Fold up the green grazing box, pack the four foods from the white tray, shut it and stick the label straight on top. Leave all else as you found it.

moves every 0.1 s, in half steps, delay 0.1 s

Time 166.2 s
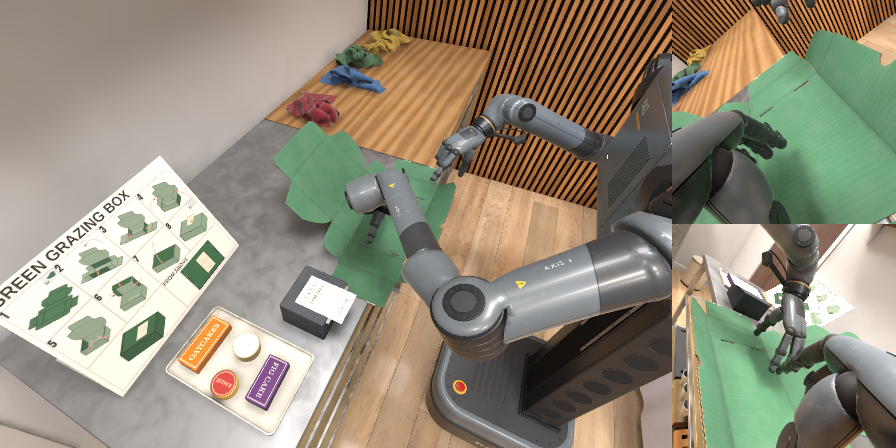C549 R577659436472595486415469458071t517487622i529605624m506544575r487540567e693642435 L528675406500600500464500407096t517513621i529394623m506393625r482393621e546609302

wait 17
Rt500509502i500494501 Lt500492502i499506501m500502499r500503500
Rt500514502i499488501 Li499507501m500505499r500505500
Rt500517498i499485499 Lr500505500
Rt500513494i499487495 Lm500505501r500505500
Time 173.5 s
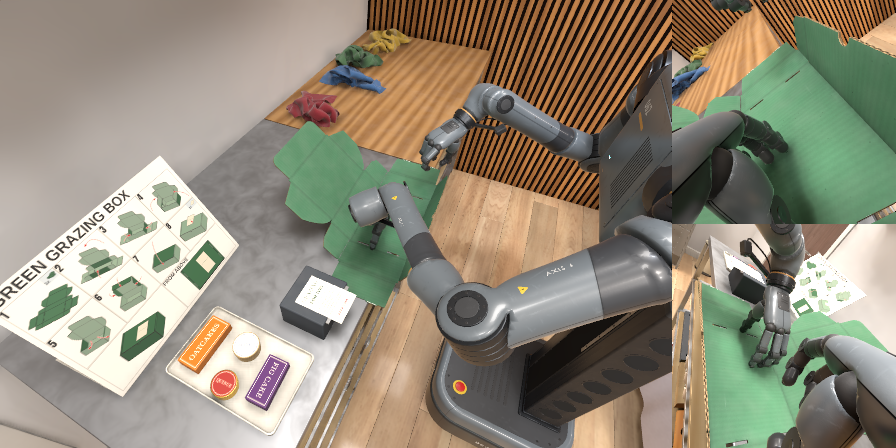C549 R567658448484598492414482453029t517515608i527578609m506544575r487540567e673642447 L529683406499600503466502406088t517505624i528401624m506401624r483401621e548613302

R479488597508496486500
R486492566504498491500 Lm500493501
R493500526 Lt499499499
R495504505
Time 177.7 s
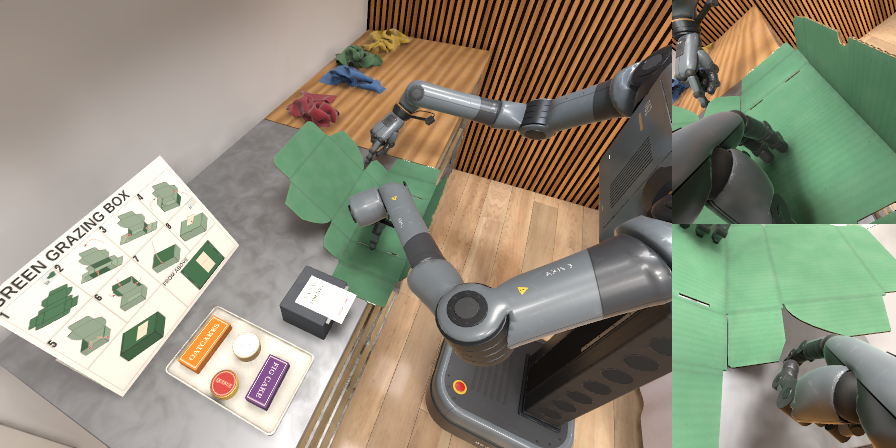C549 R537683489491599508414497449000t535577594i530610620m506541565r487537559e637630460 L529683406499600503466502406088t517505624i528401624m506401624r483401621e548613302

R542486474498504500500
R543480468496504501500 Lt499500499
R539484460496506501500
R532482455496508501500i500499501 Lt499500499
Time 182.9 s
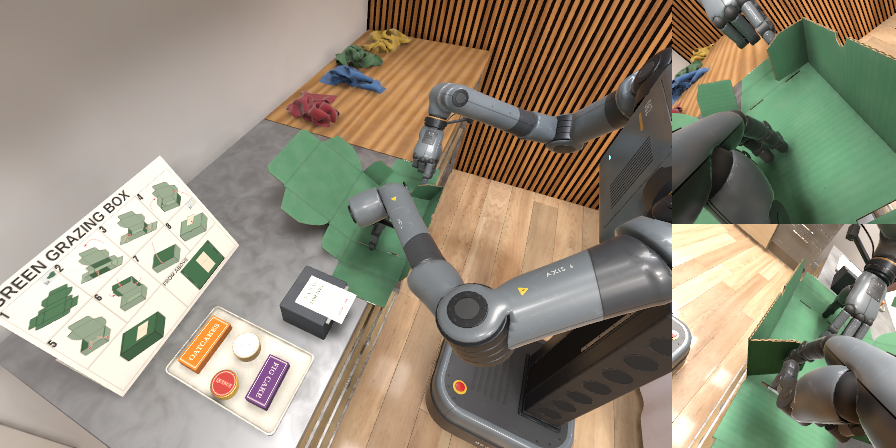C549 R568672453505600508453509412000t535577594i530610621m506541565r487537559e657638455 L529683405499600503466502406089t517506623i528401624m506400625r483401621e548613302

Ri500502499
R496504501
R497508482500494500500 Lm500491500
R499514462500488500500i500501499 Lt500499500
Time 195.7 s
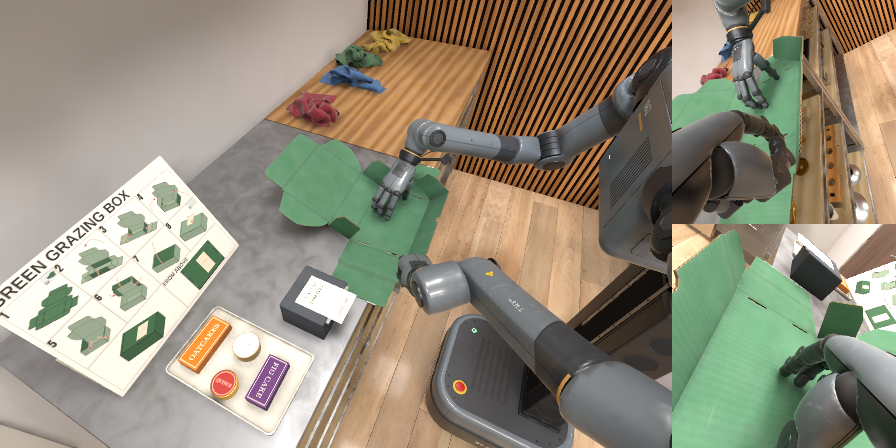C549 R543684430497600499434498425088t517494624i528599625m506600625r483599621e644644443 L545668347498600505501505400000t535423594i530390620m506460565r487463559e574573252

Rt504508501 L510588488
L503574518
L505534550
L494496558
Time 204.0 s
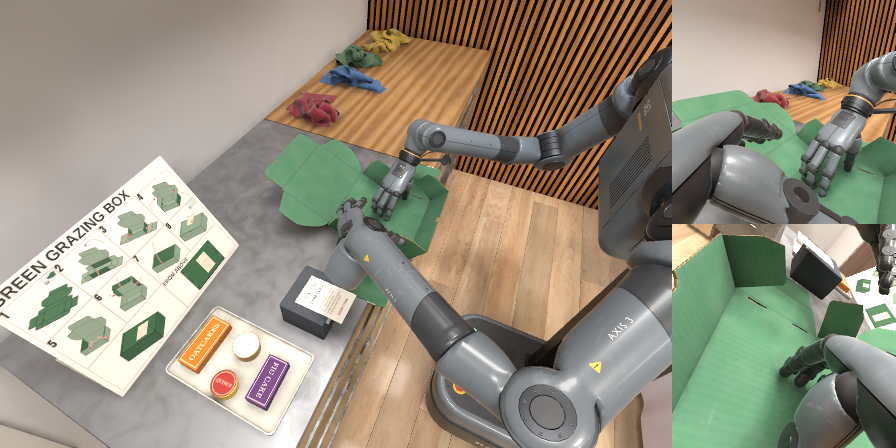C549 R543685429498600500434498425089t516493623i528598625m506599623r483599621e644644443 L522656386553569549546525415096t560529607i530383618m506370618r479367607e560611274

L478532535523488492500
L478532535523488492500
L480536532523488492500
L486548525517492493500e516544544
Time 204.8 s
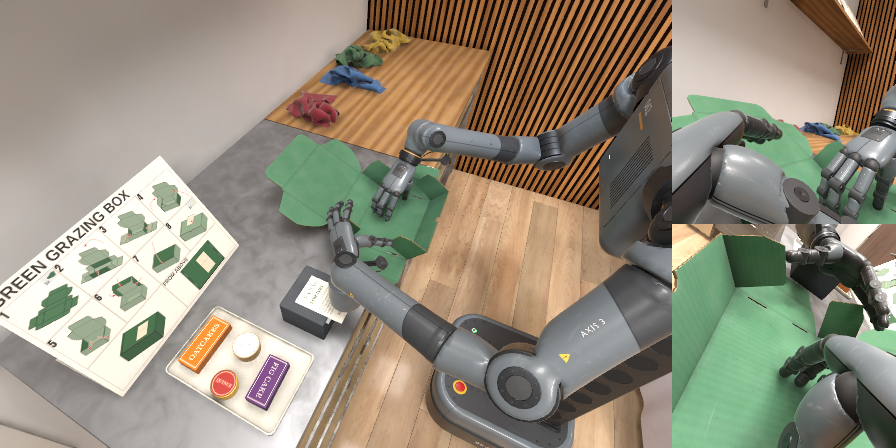C549 R543685429498600500434498425089t516493623i528598625m506600624r483599621e644643443 L517668397549548572557545431096t560529607i530383618m506370618r479367607e567631289

L544542484506502501500e539524481
R490504502500500498500 L489506504500500498500
hold
R494506503
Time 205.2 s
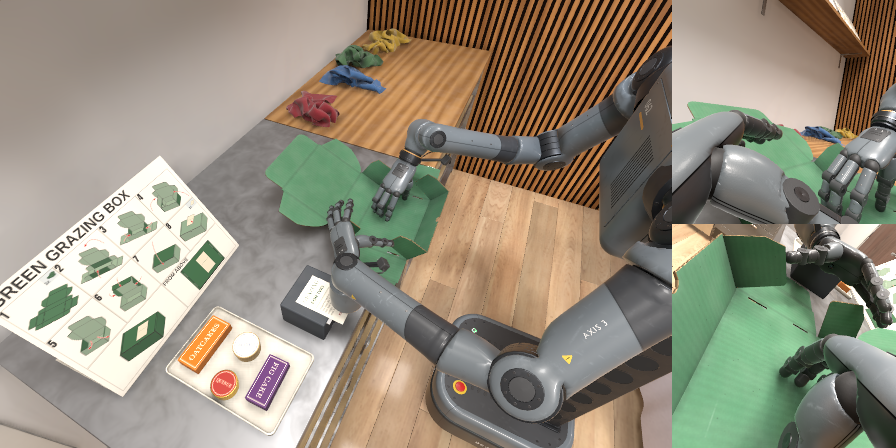C549 R542684429498600500434499425088t516494623i528598625m506600624r483599621e644643443 L516668397548548573556547432096t561529607i530383618m506370618r479367607e568632289

Rt500501500
hold
R498510502 L500504500495500495500
R498516500 L498496498487500486500
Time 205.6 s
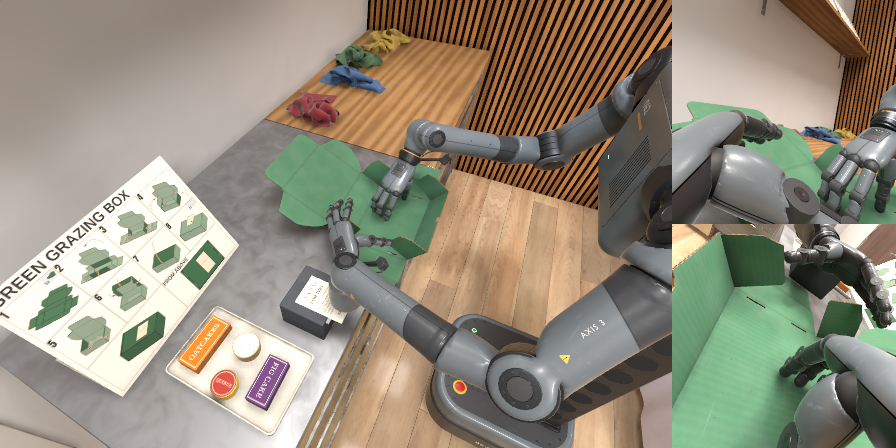C549 R542684429498600500434498425089t517493623i528598625m506599624r483599621e644643443 L517668397549549572557545431096t561529607i530383618m506370618r479367607e568631289

R500522500 L496486499482500481500
R500528502 L496486501480502481500
R501530504 L500498502481502483500
L506510499483500487500
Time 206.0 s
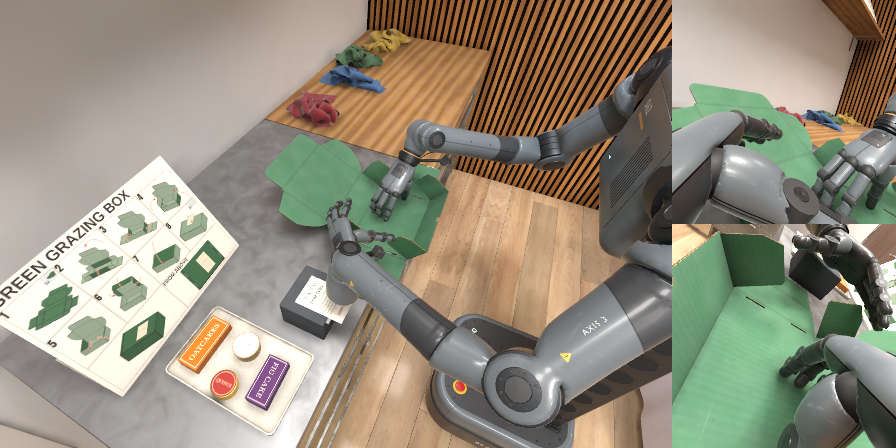C549 R542685429497600500434498425090t517491623i528598625m506598624r483599621e644643443 L517665396555550566561530426096t561529607i530383618m506370618r479367607e564626286

L515516495490500492500
L524510489
L528504487502500502500e515496471
L530504486505500503500r500502502
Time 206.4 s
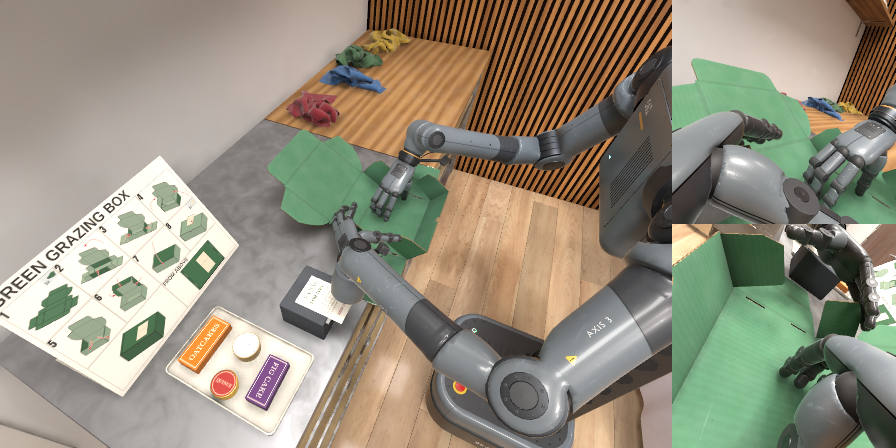C549 R542685429497600500434498425090t517491623i528598625m506597624r483599621e644643443 L522666394558552563562523425096t561529607i530383618m506370618r479365606e563623283

R503530506 L532508488505502503500r500504503
L530512488505502503500r501507505
L530516488507500503500r501509507
L530522488509498504500r501510507
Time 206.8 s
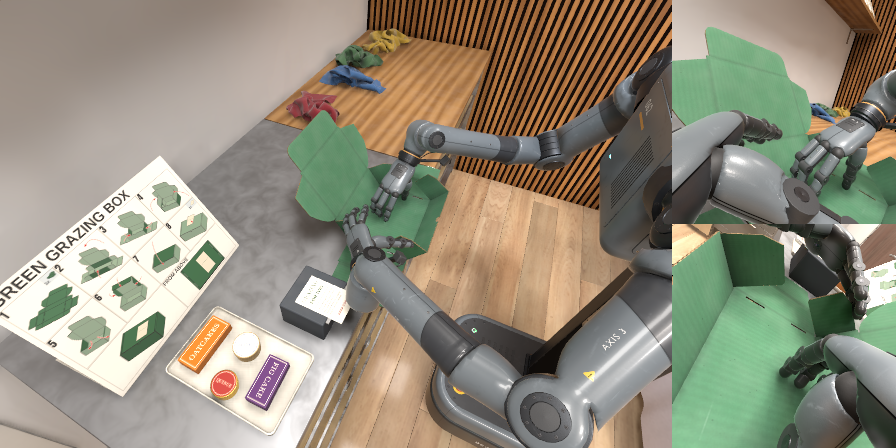C549 R542685429497600500434498425090t517491623i528598625m506597624r483599621e644643443 L529667391555551566561530427096t561529607i530383618m506370618r479367607e570625276

L530528488511498506500r501509507
L529534491514498508500
L527536493514498508500r500503503
L523538494511496506500r500499500
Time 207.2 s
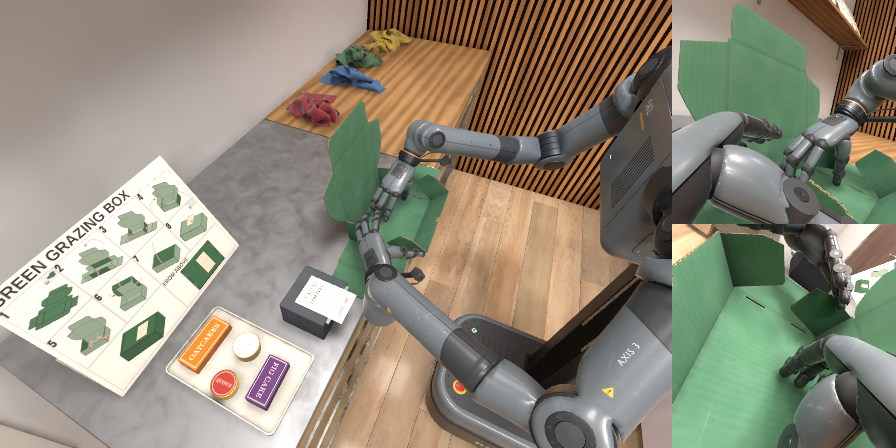C549 R542685429497600500434498425090t517491623i528598625m506598624r483599621e644643443 L536671388549548573558544432096t561529607i530383618m506370618r480371611e580632275

L524538496509494506500r500496497
L524538498509492504500r499495495
L521536506506488501500r500496496
L521530516500480498500r500500499e538512497
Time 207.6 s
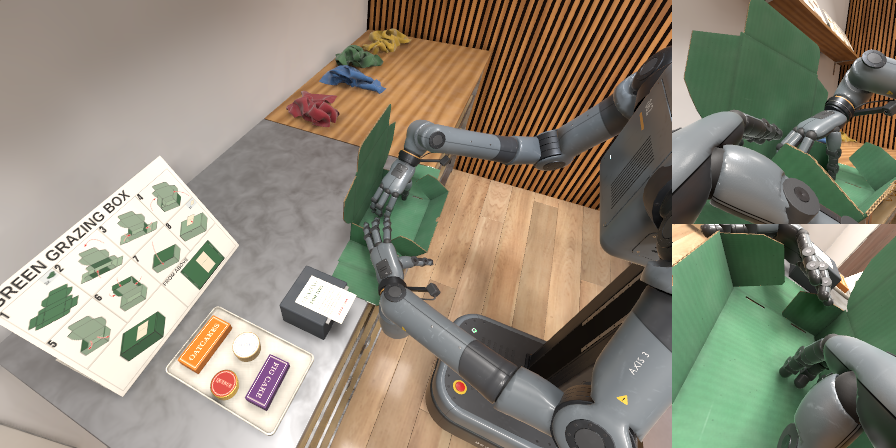C549 R542685429497600500434498425090t517491623i528598625m506598624r483599621e644643443 L541675388542545579558553438096t560529607i530383618m506370618r479362603e588637276

L515524517497480494500r501508506e527504493
L508518511r501511510
hold
hold
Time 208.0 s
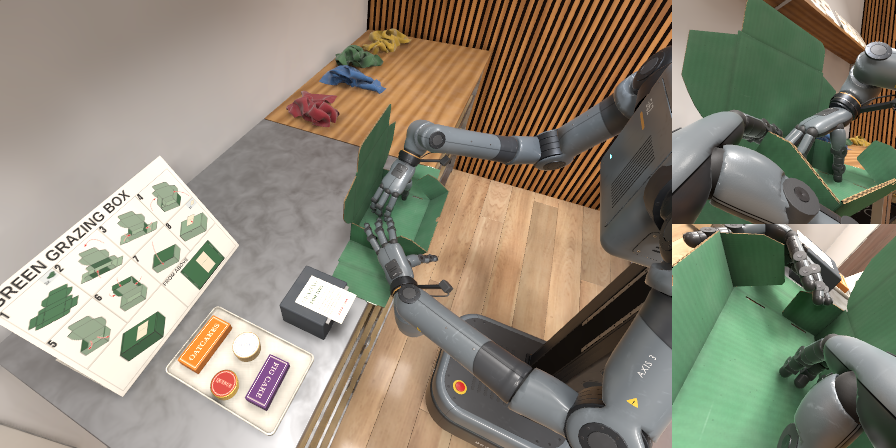C549 R542685429497600500434498425090t517491623i528598625m506598624r483599621e644643443 L543677390533545583564554445096t560529607i530383618m506370618r478358598e594638276

Lt499499501
L500516502497500492500t499490506
Lt498480510
Lt497482509
Lt494474510
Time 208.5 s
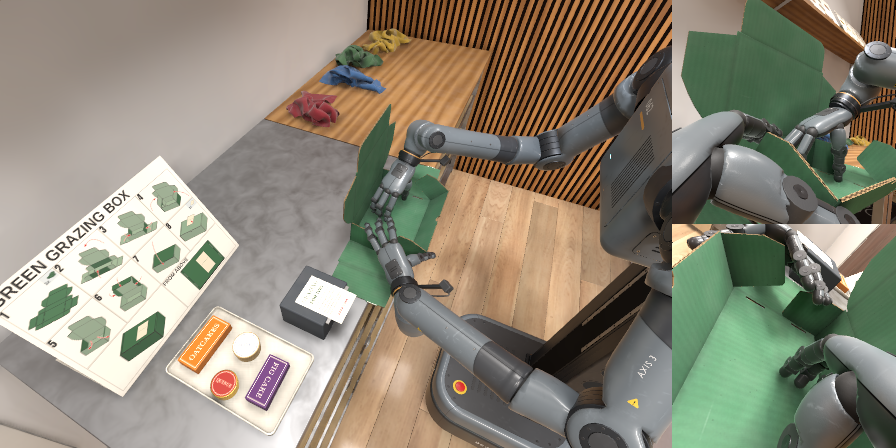C549 R542685429497600500434498425090t517491623i528598625m506598624r483599621e644643443 L543677390533545583563554445096t559517614i530383618m506370618r478359599e594638275

Lt490466510
Lt488466508
Lt490465503
Lt495475499
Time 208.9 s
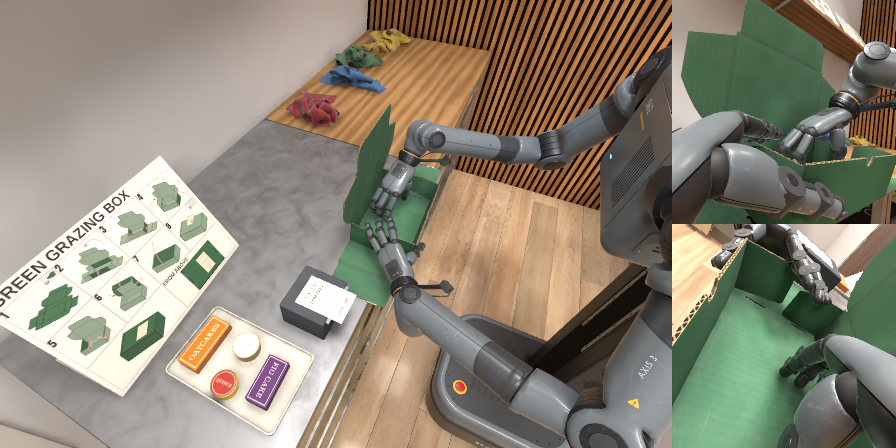C549 R542685429497600500434498425090t517491623i528598625m506598624r483599621e644643443 L543677390533545583563555445090t548483625i530383618m506370618r478359600e594638275

Lt503486496
Lt512504495
hold
Lt505512499
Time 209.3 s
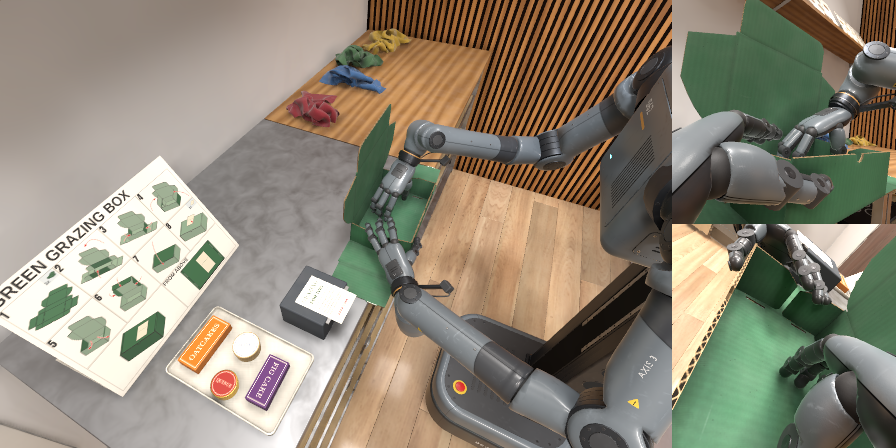C549 R542685429497600500434498425090t517491623i528598625m506598624r483599621e644643443 L543677390533546583563555445077t553470621i530383618m506370618r478359600e595638275

Lt500512501
Lt496510502
L497518505496508491500t494508502
L498520509496518491500t493506502
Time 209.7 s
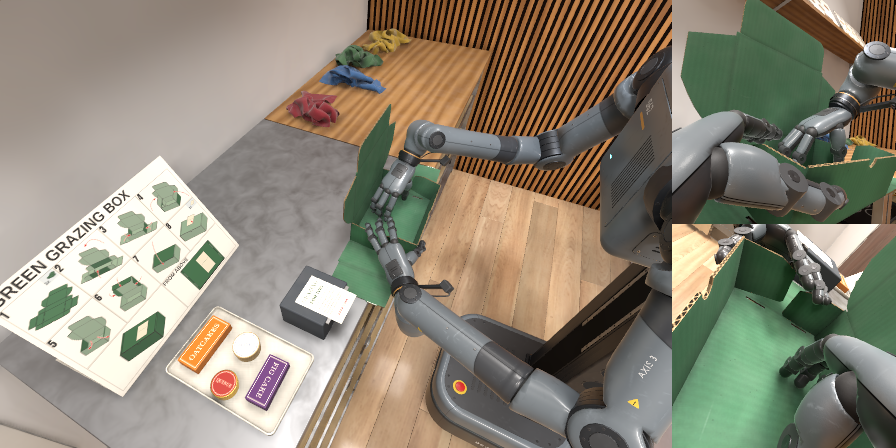C549 R542685429497600500434498425090t517491623i528598625m506598624r483599621e644643443 L543677390533545583563555445091t554484622i530383618m506370618r478359600e595638275

L497520507496516491500t495505501
L495520505496508491500t500504500
Lt505503498
Lt510504497
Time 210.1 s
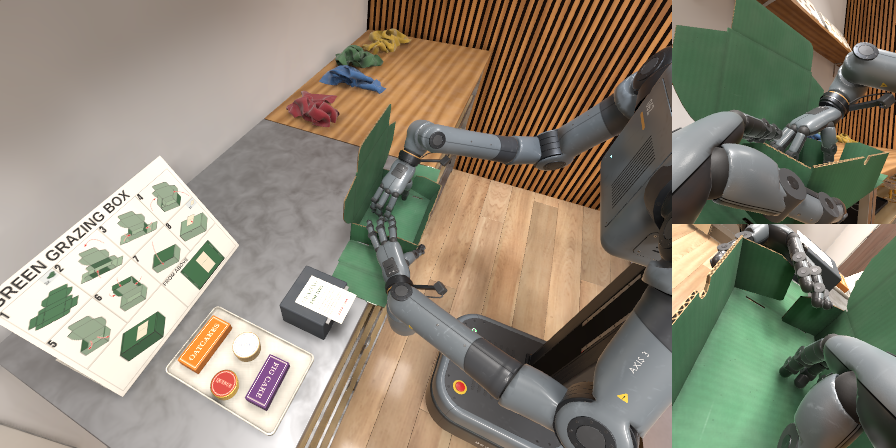C549 R542685429497600500434498425090t516491623i528598625m506598624r483599621e644643443 L544677391540546580557555440096t549490623i530383618m506370618r479359600e591638277

L496518503t512505495
Lt503504499
Lt497503501
hold
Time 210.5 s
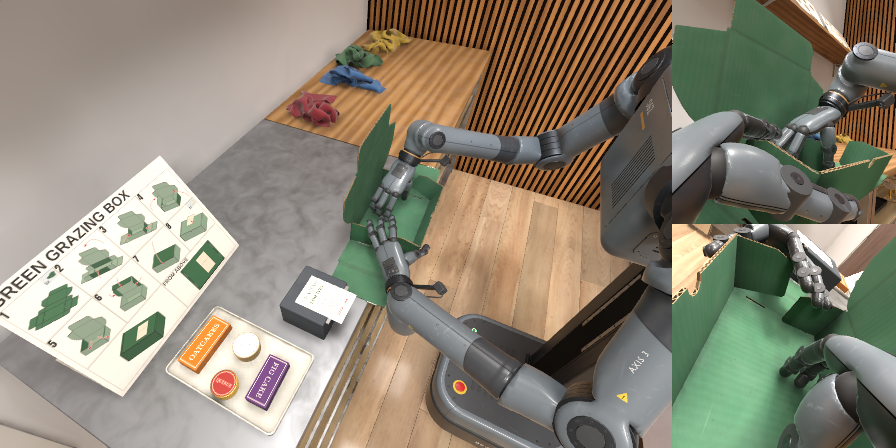C549 R542685429497600500434498425090t516491623i528598625m506598624r483599621e644643443 L544677391540546580557555440096t559495620i530383618m506370618r479359600e591638277

Lt500511498
Lt500509498
Lt498490502
Lt497484504
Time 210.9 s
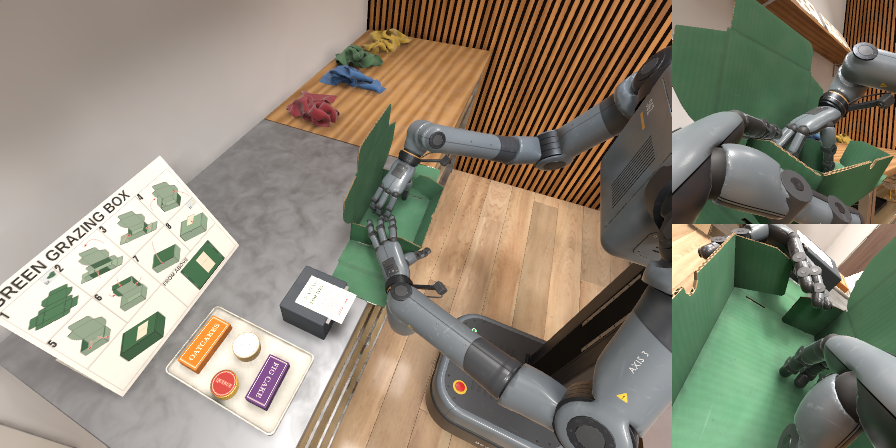C549 R542685429497600500434498425090t516491623i528598625m506598624r483599621e644643443 L544677391540546580557555440096t556504619i530383618m506370618r479359600e591638277

Lt498484503
Lt498488502
hold
Lt499496500
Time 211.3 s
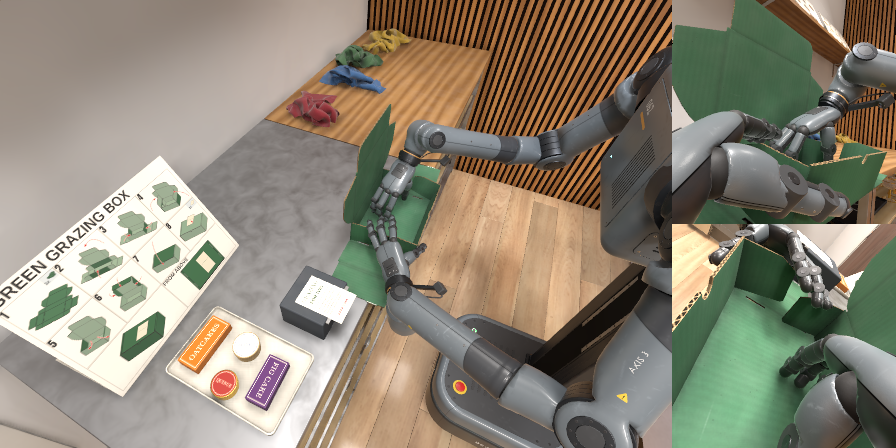C549 R542685429497600500434498425090t516491623i528598625m506598624r483599621e644643443 L544677391540546580557555439094t553487623i530383618m506370618r479359600e591638277

Lt501499500
Lt502501499
Lt503500499
hold
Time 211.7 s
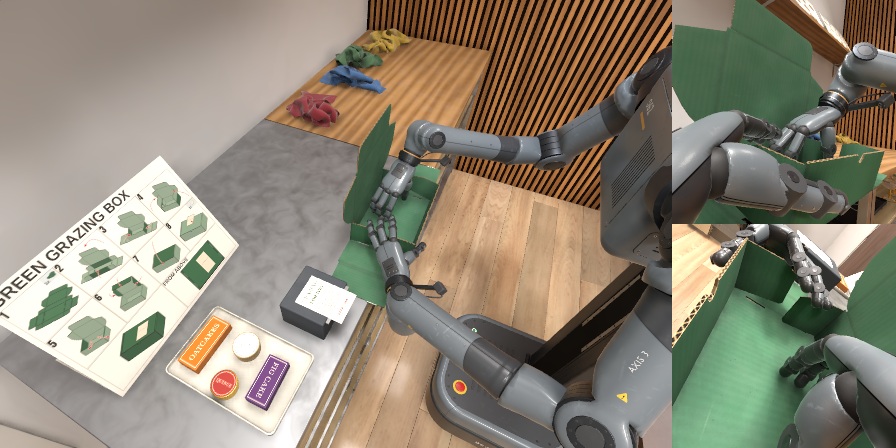C549 R542685429497600500434498425090t516491623i528598625m506598624r483599621e644643443 L544677391540546580557555440093t554485623i530383618m506370618r479359600e591638277

hold
L492520503
L491520506
L491520506
R501522506 L491520506
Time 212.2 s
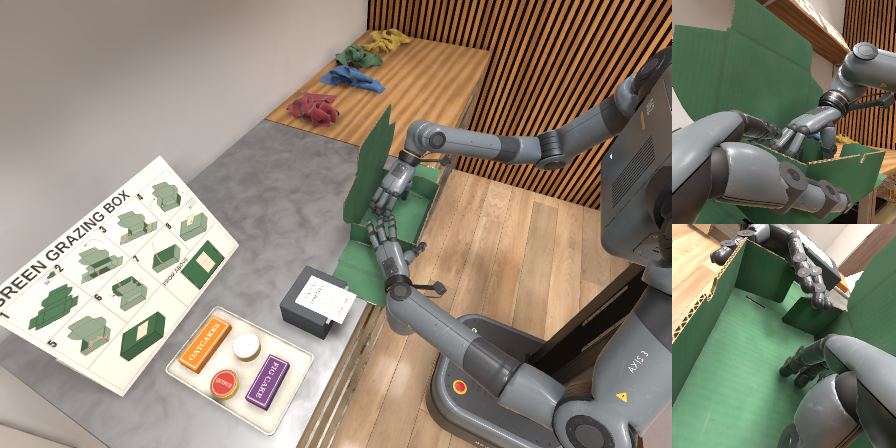C549 R542685429497600500434498425090t516491623i528598625m506598624r483599621e644643443 L543677391540546580557556440093t556486622i530383618m506370618r479360600e591639278

R501484506 L491520504
R501440504
R496400503498502500500i500501500
R498394498498504502500 L496520499
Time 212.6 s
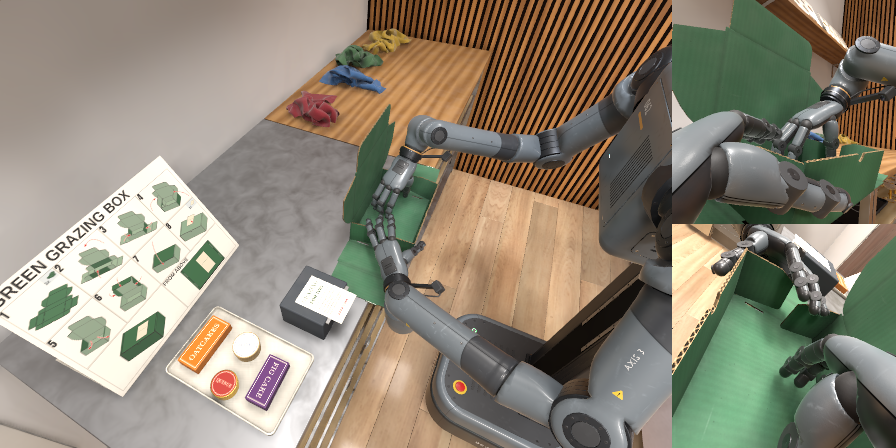C549 R543676430498600500434498425088t516494623i528598625m506599625r483599621e644642445 L543677392540546580556556440093t556486622i530383618m506370618r479360601e590639278

R499414496497516505500
R499438494494528509500
R501458492492534512500e527520471
R502468489492534512500e530522464
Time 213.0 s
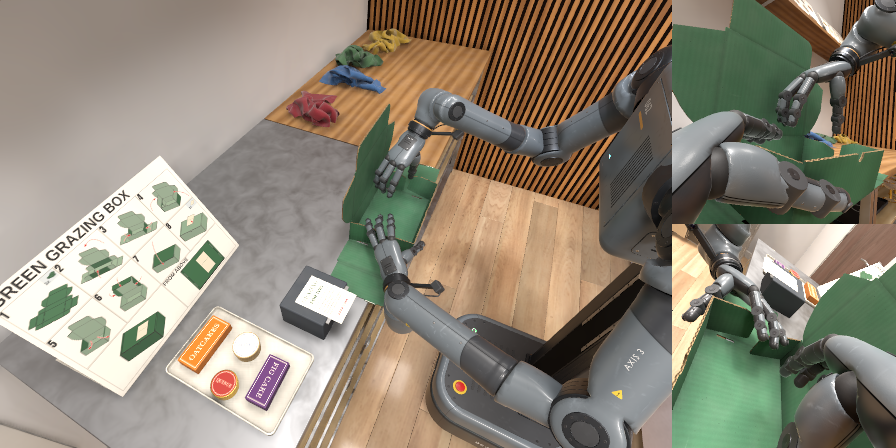C549 R543660428493600498426494433088t516495623i528599625m506599625r483599621e645642445 L543677392540546580556556439093t556485622i530383618m506370618r479360601e590639278

R500476490494534511500e530522464
R500480490494534511500
R500480490494534513500
R501478492494534513500
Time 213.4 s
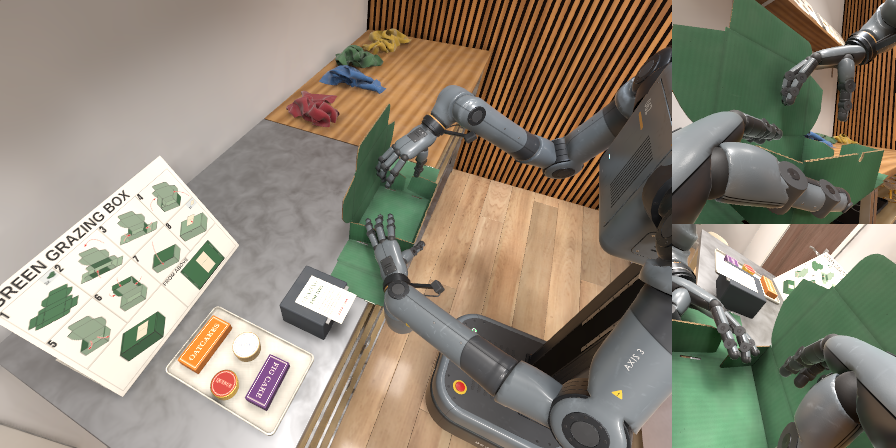C549 R544653426483599496412483455088t516495623i528599625m506599625r483599621e651647437 L543677392540546580556556440093t556485622i530383618m506370618r479360601e590639278

R502478491494536511500e528512462
R500480490492534512500e529508478
R494480491494534513500e524504487
R487480496494532513500e513502495
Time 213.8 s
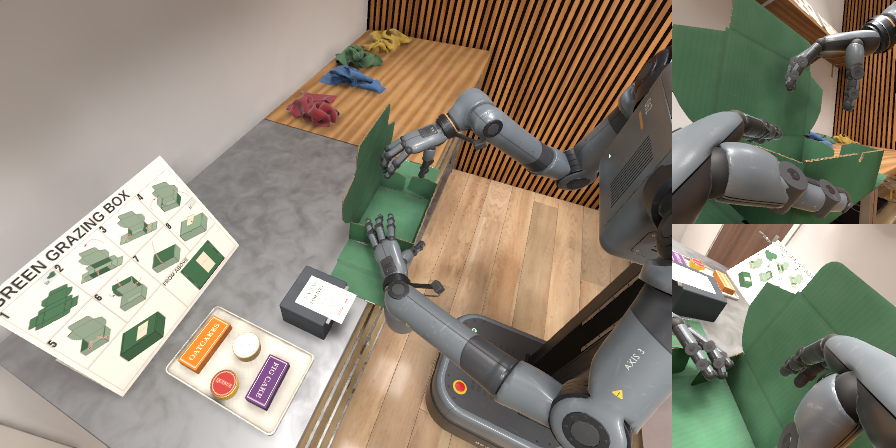C549 R544647424473596497406473480088t516495623i528599625m506599625r483599621e657650430 L543677392540546580556556440093t556485622i530383618m506370618r479360601e590639278

R465486509496522511500e488500502
R443494521498510509500
R434498528499502506500
R448500528499498504500 L496520499
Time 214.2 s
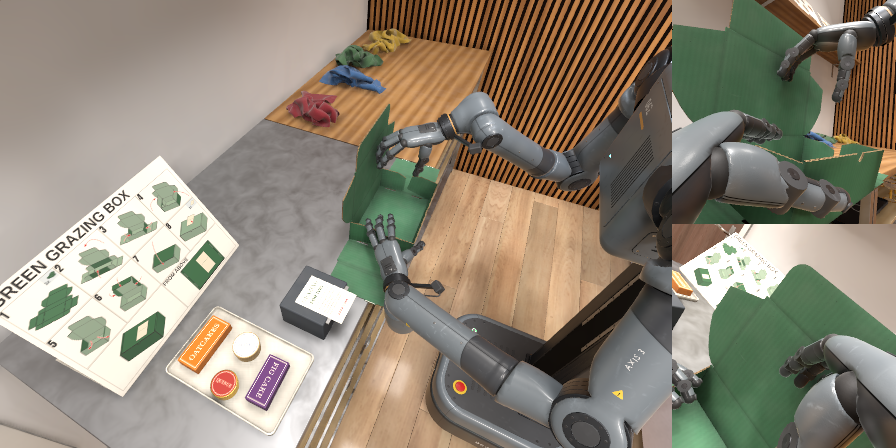C549 R536644425464593499407464497088t516495623i528599625m506599625r483598621e652649431 L543677392540546580556556439093t556485622i530383618m506370618r479360601e590639278

R507504517500490498500 Lt497499501
R567508510502482491500r500502500 Lt495498502
R593514521502478487500r500502500 Lt494497502
R591518542501478486500r500501500 Lt494497502
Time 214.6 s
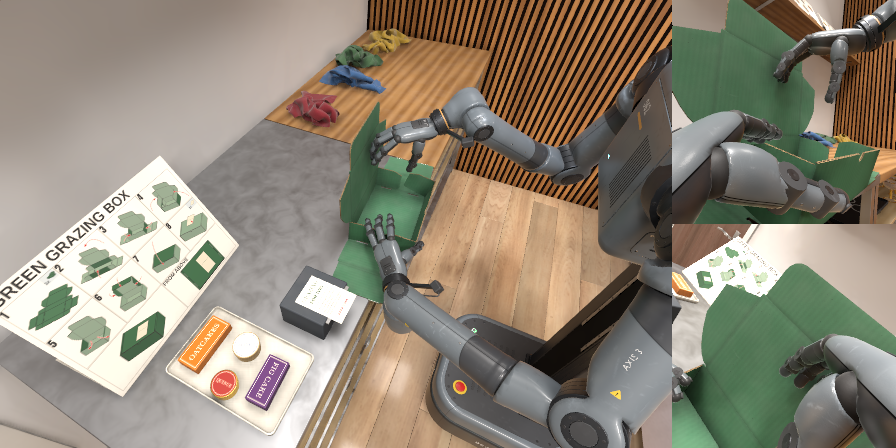C549 R542644429466594496407466489088t516495623i528599625m506599625r483599621e660648437 L542677392540546580556556439092t553485623i530383618m506370618r479360601e590639278

R577522565502480487500 Lt497497501
R566522579502482489500 Lt500498500
R561522586502482489500e552472539 Lt504498499
R559522589502484487500e545472534 Lt507498498
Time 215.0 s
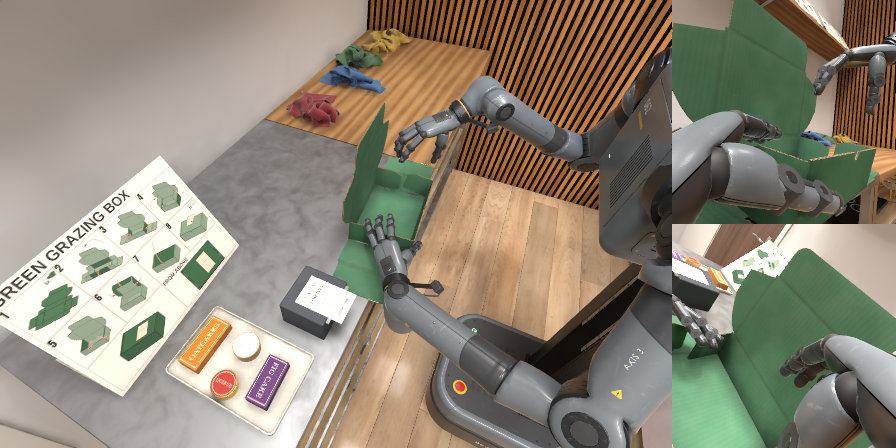C549 R557647441474596494407473477088t516495623i528599625m506599625r483600621e672644444 L542677392540546579557556439091t550483624i530383618m506370618r479360600e590639278

R559524589502484487500e541472533
R559524587502484489500
R560530582501486492500
R561538578501490496500
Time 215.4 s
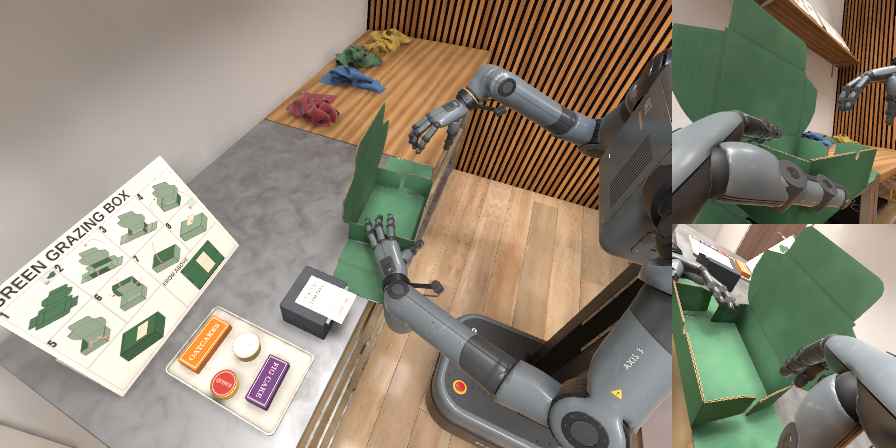C549 R572652462482598493409481463088t516495623i528599625m506599625r483600621e683637452 L542677392540546579556556439090t557482622i530383618m506370618r479360600e590639278

R564548573500494498500r500499500
R565556567500496500500
R567558565498496502500
R562554560498496502500e524498485
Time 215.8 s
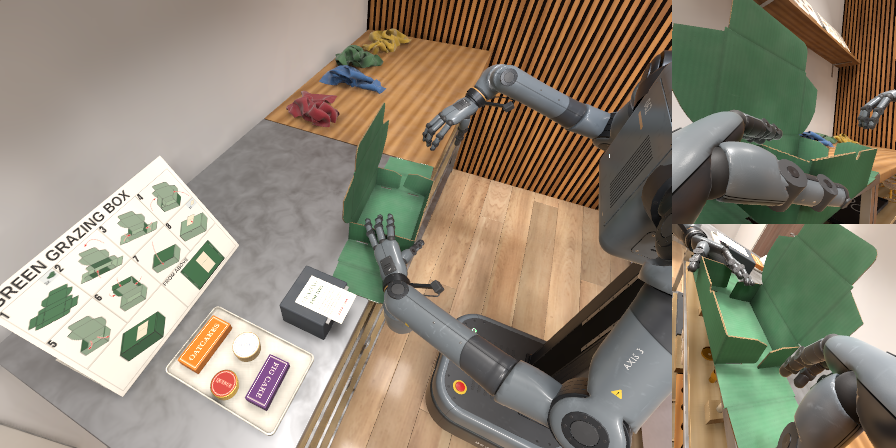C549 R585661475482598492411481459088t516495623i528599625m506599625r483599621e690635451 L542677392540546579556556439090t557482622i530383618m506370618r479360600e590639278

R538536538
R510514512
hold
hold
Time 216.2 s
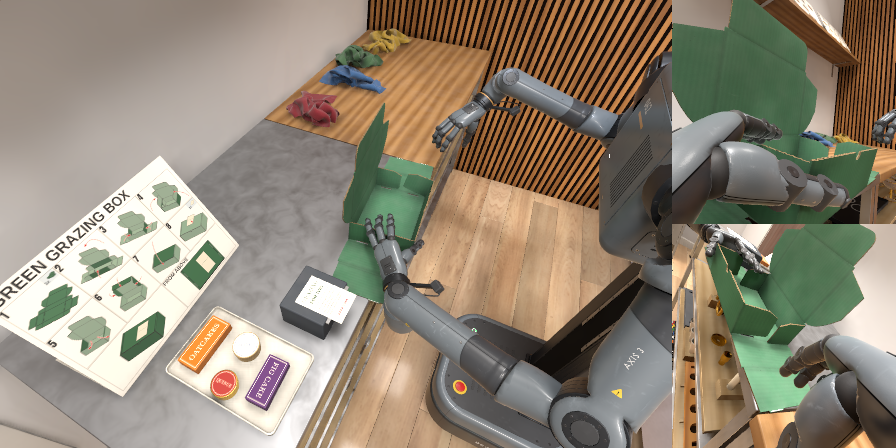C549 R594668483481598491412479458088t516495623i528599625m506599625r483599621e693634449 L542677392540546579556556439090t557482622i530383618m506370618r479360600e590639278

hold
hold
R496500501
hold
R496500501
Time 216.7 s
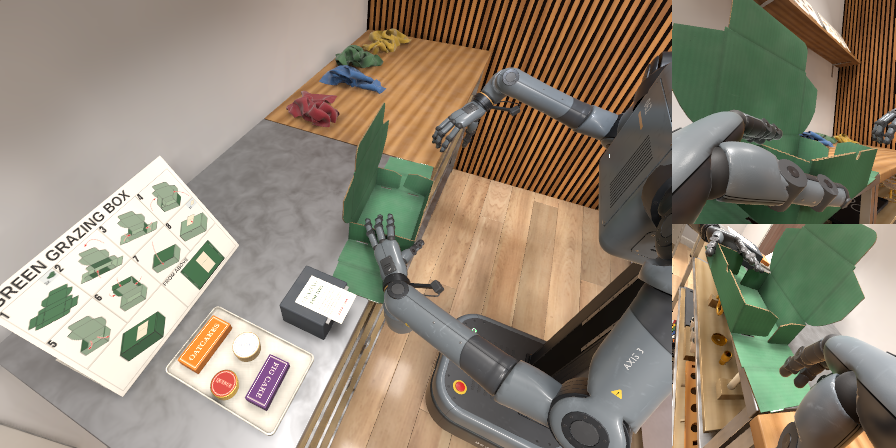C549 R594668483481598491412479458088t516495623i528599625m506599625r483599621e693634449 L542677392540546579556556439090t557482622i530383618m506370618r479360600e590639278

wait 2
Rt505502501i500502499m500501500
Rt534522501i502514494m500509500r500504500
Rt556550488i503527487m500525496r499515497
Rt553575468i504535478m500538488r497529489
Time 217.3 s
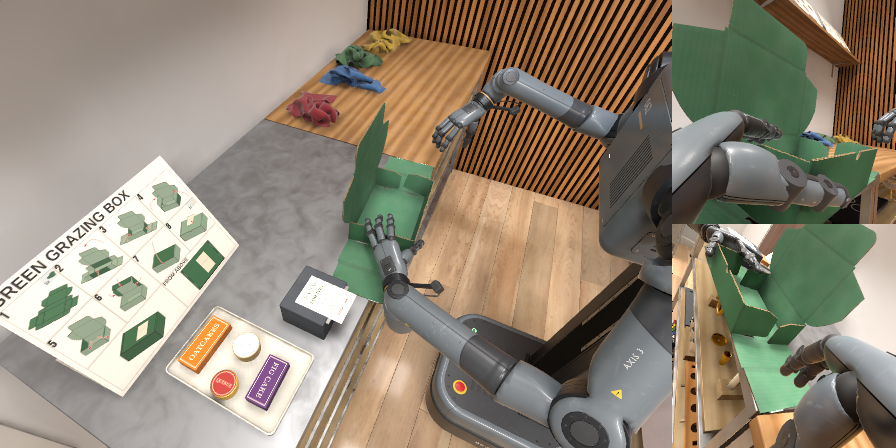C549 R593668483481598491412479458085t537504626i529607622m506605625r483601621e693634449 L542677392540546579556556439090t557482622i530383618m506370618r479360600e590639278

Rt517584453i503529477m500541479r496536481
Rt486565460i502518484m500525485r498523486
Rm500512490r499510492
Rt489510495i500501499m500501499
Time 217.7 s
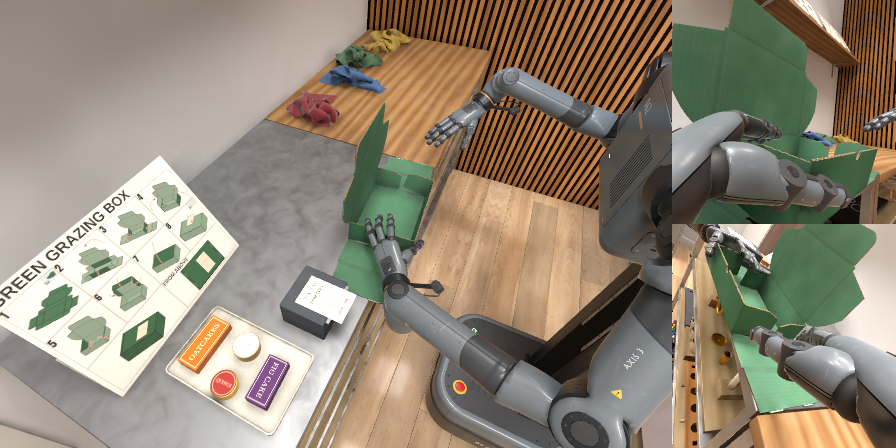C549 R593668483481598491412479458037t574590581i533640599m506647607r479636605e693634449 L542677392540546579556556439090t557482622i530383618m506370618r479360600e590639278

Rt494498506i499493507m500480512r501491507
Rt493489513i498483515m500425516r505451517
Rt485483516i497478517m500396479r508409493
Rt477481513i497476516m500418445r507414454
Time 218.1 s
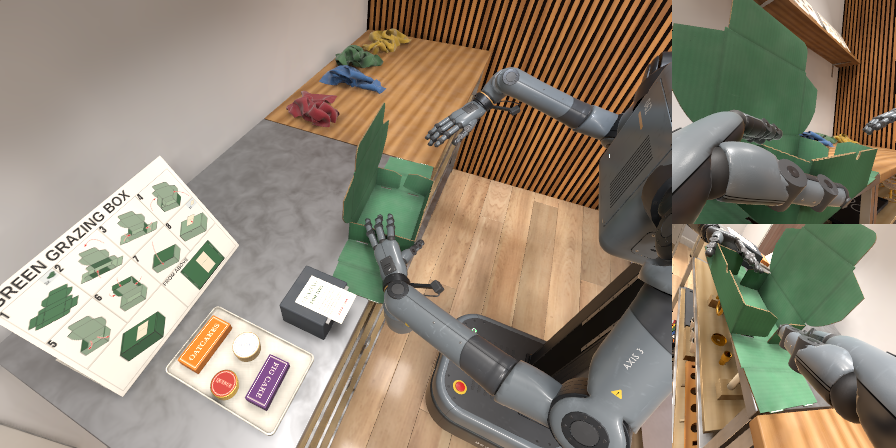C549 R593668483481598491412479458014t559597581i532636604m506622621r480623614e693634449 L542677392540546579556556439089t557482622i530383618m506370618r479360600e590639278

Rt483487507r503451440
Rt490493503i499490505
Rt496496503m500501493
Rt498498501m500500498r500500496
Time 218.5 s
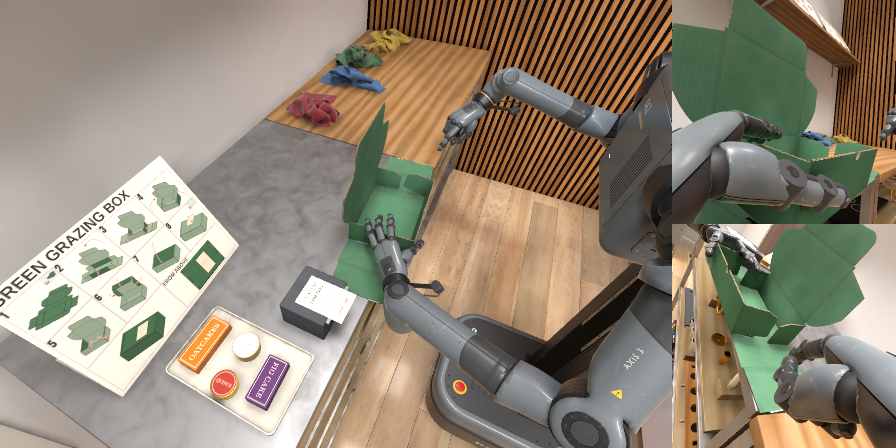C549 R594668483481598491412479458000t538580593i530612620m506540567r487537563e693634449 L542677392540546579556556439089t557482622i530383618m506370618r479360600e590639278

R484486489498500502500t498498501m500500499
R461460465496502509500t499499499
R445440447494502513500
R442434442492502514500
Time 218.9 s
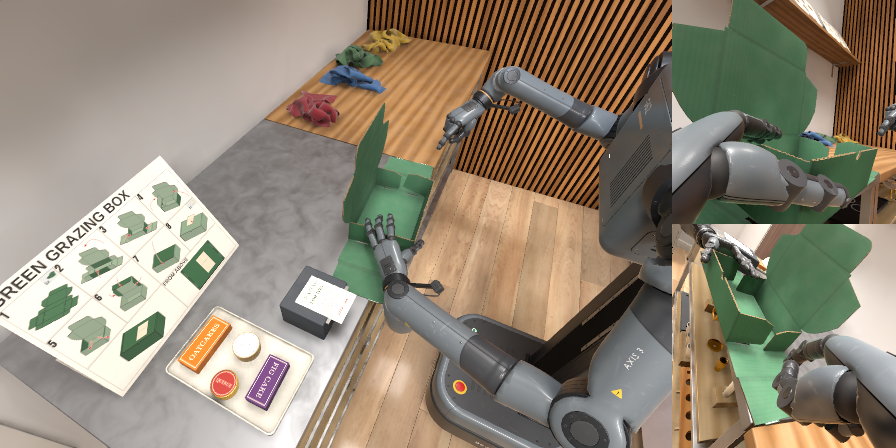C549 R590664480478597490412476459000t535577595i530610620m506540565r487537559e692635449 L542677392540546579556556439090t557482622i530383618m506370618r479360600e590639278

R440434442493502516500
R439436444493502516500 Lt495499502
R438440442493502516500 Lt492498503
R436442439493502516500 Lt490497503
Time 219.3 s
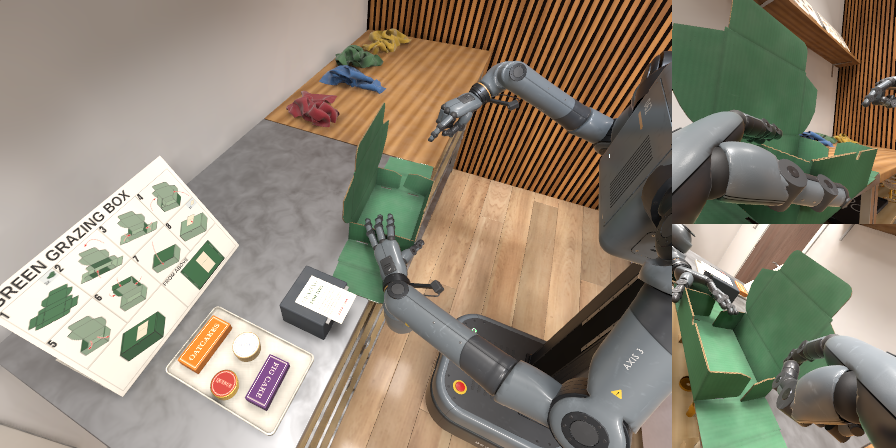C549 R578649467468594486415465462000t535577594i530610620m506540565r487537559e688638448 L542677392540546579556556439089t557482622i530383618m506370618r479360600e590639278

R433450435494504513500 Lt491497502
R430458432496504511500e453520490 Lt496497501
R428466428496504509500 Lt503498499
R424472429496506509500
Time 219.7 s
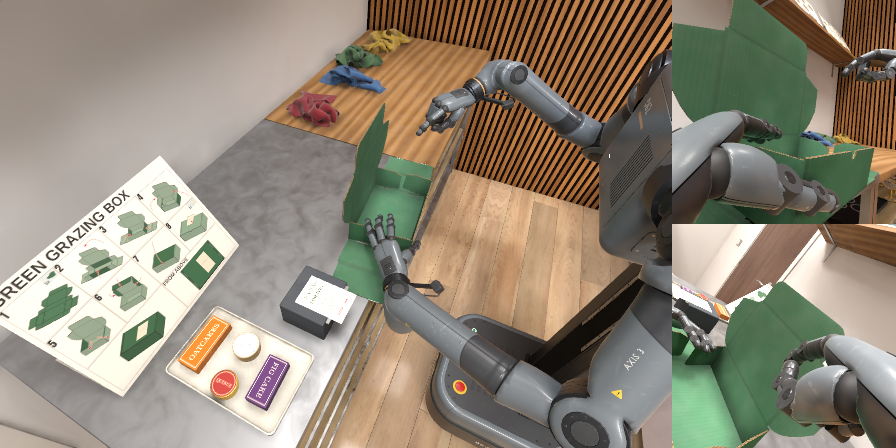C549 R564638452459589483418455465000t535577594i530610620m506540565r487537559e680641447 L543677392540546579557556439087t547480625i530383618m506370618r479360600e590639278

R424476429496506509500
R425476426496506509500e436520473 Lt506498498
R425476426498506509500e433520468 Lt508497498
R423476427498506509500e431516466 Lt508496497
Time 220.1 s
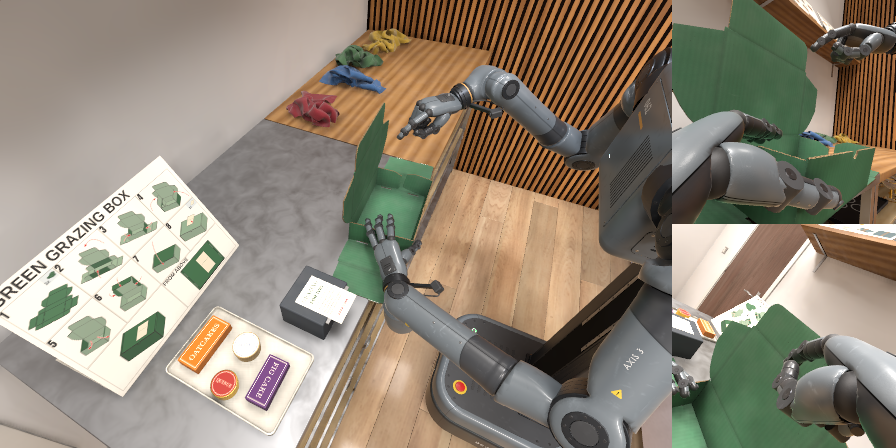C549 R549632436453586482419449470000t535577594i530610620m506540565r487537559e667645443 L542677392540546579556556439087t552480624i530383618m506370618r479360600e590639278

R423480445497504507500e430508474 Lt503496499
R423488478499502504500 Lt496497501
R422496506 Lt489499503
R425502524502500498500
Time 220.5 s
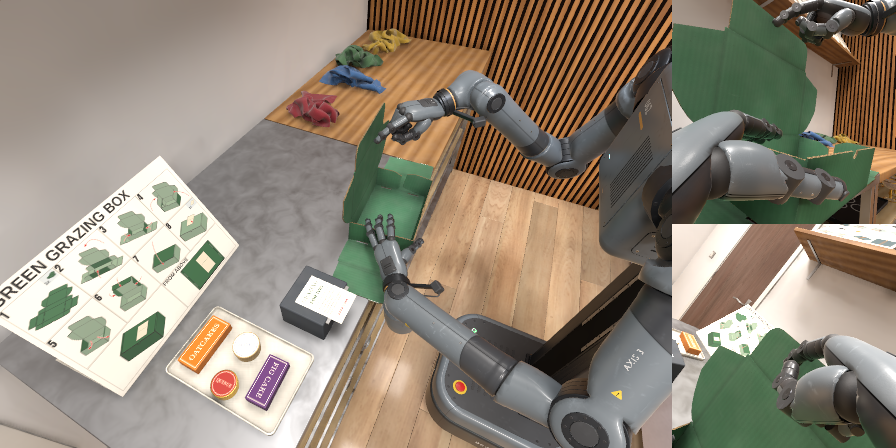C549 R531627425448583482421445473000t535577594i530610620m506540565r487537559e648645439 L542677392540546579556556439084t557477622i530383618m506370618r479360600e590639278

R427508532501500496500
R427512532501502496500
R429516532501502496500
R429520532501500496500
